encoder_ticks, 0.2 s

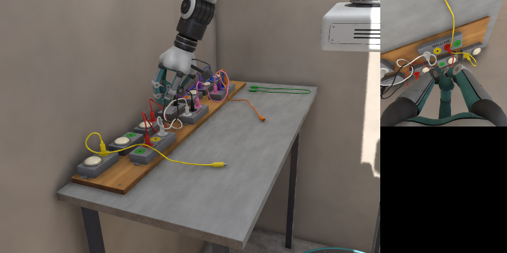R joints -26 38 117 62 3 -57, 554 252 165, 34 21 -92, 86 32 40, 22, tips 0 21 117, -4 4 132, 9 12 147, 15 -16 88, -13 -5 147. Torso joints 884. Base. Camera 78 1074 473, 41 -83 -38, -91 -42 -5
1754,2476,3384,2758,2079,1396,22,0,21,117,-4,4,132,9,12,147,15,-16,88,-13,-5,147,884,0,0,2048

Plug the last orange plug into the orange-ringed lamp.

1769,2466,3391,2634,2108,1525,23,0,23,113,-14,4,123,8,11,147,12,-17,93,-14,-4,147,884,0,0,2048
